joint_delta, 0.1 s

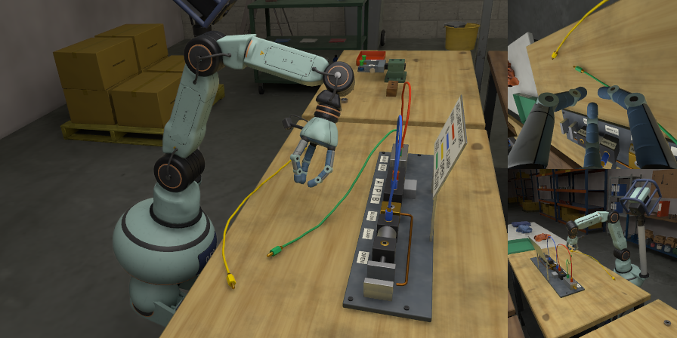R joints 5 3 89 -30 89 -50, 399 -159 135, -25 -50 -83, 58 61 -54, 20, tips 0 -18 147, 16 9 147, -15 9 147. Torso joints 59. Base. Camera 639 -1170 706, -30 84 -46, 95 30 -8

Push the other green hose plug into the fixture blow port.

R535524554431455444501i500500500m500500500 B500500500
